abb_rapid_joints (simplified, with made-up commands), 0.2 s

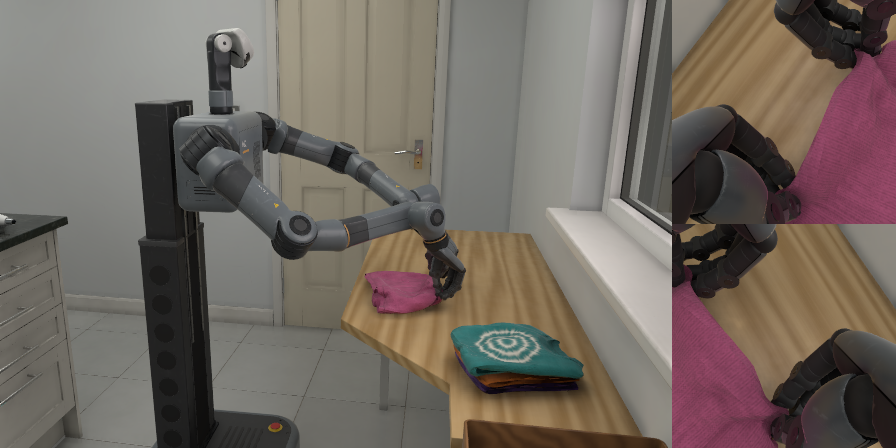R joints 45 21 -42 73 37 -74 19, 654 -72 46, -23 -11 -97, 89 39 -26, 0, tips 16 46 121, 25 59 126, 6 52 123, -13 49 121. L joints 63 38 -74 80 63 -57 34, 646 77 44, -25 9 -96, -88 40 26, 0, tips 18 -43 121, 25 -59 126, 6 -59 125, -13 -50 121. Torso joints 678. Base. Camera 576 -1524 614, -13 96 -26, 99 14 0
T_ROB_R: MoveAbsJ [45.2,20.9,-41.7,73.2,37.5,-73.6,19.3], v10, fine, tool0;
T_ROB_R: g_MoveTo 0.0;
T_ROB_R: Set_thumb [16.0,45.9,120.5];
T_ROB_R: Set_index [24.5,58.8,125.5];
T_ROB_R: Set_middle [5.6,51.8,123.3];
T_ROB_R: Set_ring [-12.8,49.5,121.2];
T_ROB_L: MoveAbsJ [62.5,38.5,-74.4,79.7,62.7,-57.0,34.5], v10, fine, tool0;
T_ROB_L: g_MoveTo 0.0;
T_ROB_L: Set_thumb [17.9,-43.5,121.3];
T_ROB_L: Set_index [24.5,-58.6,125.6];
T_ROB_L: Set_middle [5.6,-58.5,125.3];
T_ROB_L: Set_ring [-12.8,-50.2,120.9];
Set_torso [677.6];
Set_base [0.0,0.0,0.0];

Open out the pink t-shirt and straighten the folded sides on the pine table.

T_ROB_R: MoveAbsJ [46.2,19.7,-42.3,69.5,38.0,-72.1,18.3], v80, fine, tool0;
T_ROB_R: Set_thumb [22.1,75.1,103.1];
T_ROB_R: Set_index [22.5,32.1,112.9];
T_ROB_R: Set_middle [5.6,43.9,118.5];
T_ROB_R: Set_ring [-12.9,50.0,121.2];
T_ROB_L: MoveAbsJ [62.6,36.4,-74.9,76.1,63.0,-56.5,33.0], v80, fine, tool0;
T_ROB_L: Set_thumb [22.6,-75.1,103.2];
T_ROB_L: Set_index [22.5,-31.6,112.5];
T_ROB_L: Set_middle [5.6,-45.2,118.9];
T_ROB_L: Set_ring [-13.0,-50.6,120.9];
